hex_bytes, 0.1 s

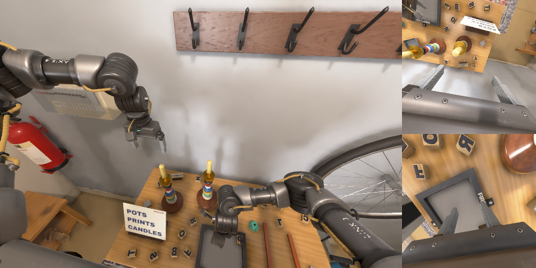R 75 753 171, -6 100 2, 36 0 93, 52. L -203 395 374, 0 100 0, -98 0 19, 110. Base. Camera 821, 0 65 76, 100 0 0

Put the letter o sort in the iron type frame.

9537808167E98468AE87A800800800800800800000800800800
